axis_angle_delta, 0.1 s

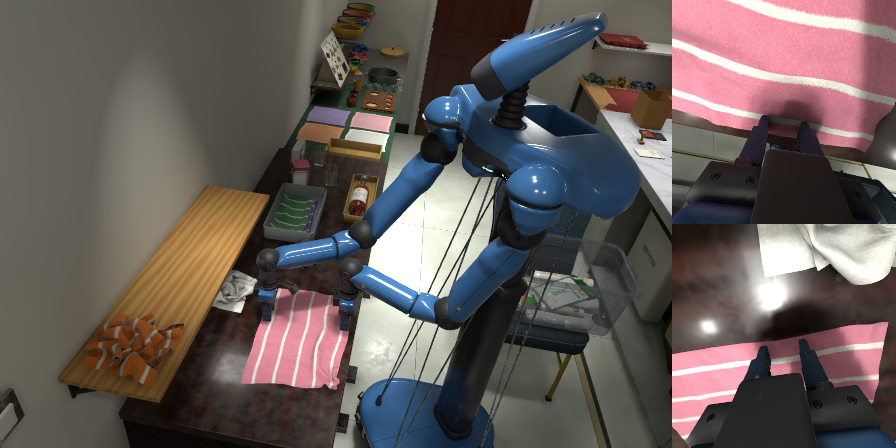R 622 -188 15, 0 0 -100, -40 -92 0, 42. L 386 -85 15, 0 0 -100, -40 -91 0, 42. Base. Camera 879 1018 1247, -30 -76 -57, -95 31 7

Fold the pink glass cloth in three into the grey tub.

right position: 0.0 0.1 -0.5; rotation: -0.73 0.06 0.68 0.1
left position: 0.0 0.1 -0.2
base: 0.0 0.0 0.0
